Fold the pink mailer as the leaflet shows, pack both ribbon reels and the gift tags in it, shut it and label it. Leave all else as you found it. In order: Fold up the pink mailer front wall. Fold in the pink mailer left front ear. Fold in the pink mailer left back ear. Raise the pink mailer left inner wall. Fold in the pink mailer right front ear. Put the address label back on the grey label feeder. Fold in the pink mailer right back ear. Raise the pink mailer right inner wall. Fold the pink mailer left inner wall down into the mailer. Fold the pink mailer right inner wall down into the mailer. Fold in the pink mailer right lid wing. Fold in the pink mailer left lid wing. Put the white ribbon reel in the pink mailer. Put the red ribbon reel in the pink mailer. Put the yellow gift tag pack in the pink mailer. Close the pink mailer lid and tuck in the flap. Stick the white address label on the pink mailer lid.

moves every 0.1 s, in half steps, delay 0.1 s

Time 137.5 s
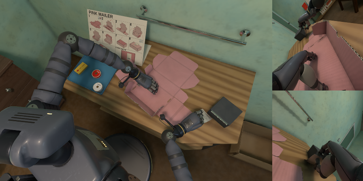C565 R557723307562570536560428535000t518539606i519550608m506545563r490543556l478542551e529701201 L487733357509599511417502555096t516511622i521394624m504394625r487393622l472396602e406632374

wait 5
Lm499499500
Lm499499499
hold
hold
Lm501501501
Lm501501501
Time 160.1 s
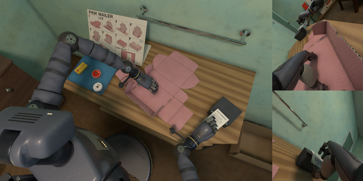C565 R569718297566556550545417534020t517521607i517570608m506544574r490541566l479539559e533687188 L487733357509599511417502555096t516510622i521394624m504393625r487393622l472396602e406632374

R518496512
R519494513
R519496513
R518498512
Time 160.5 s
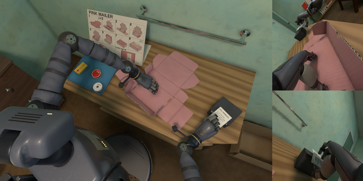C565 R572717299566556550545417534019t517522606i517570608m506544574r490541566l479539559e534688189 L487733357509599511417502555096t516510622i521394624m504393625r487393622l472396602e406632374

R518500512 Lm500502500
R516500513
R516502513t501499500
R518502512
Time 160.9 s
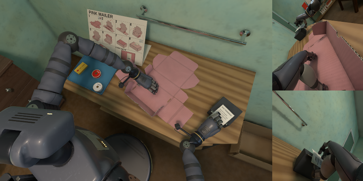C565 R576717302566556550545417534019t517522606i517570608m506544574r490541566l479539559e535689192 L487733357509599511417501555096t516511622i521394624m504394625r487393622l472396602e406632374

R514502510
hold
Rt500500501
Rt499500501
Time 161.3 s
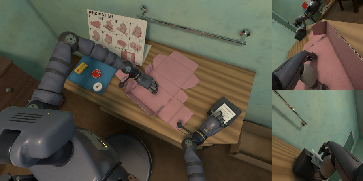C565 R578717303566556550545417534020t517521606i517570608m506544574r490541566l479539559e535690193 L487733357509599511417501555096t516511622i521394624m504394625r487393622l472396602e406632374

hold
hold
Lm501501501
hold
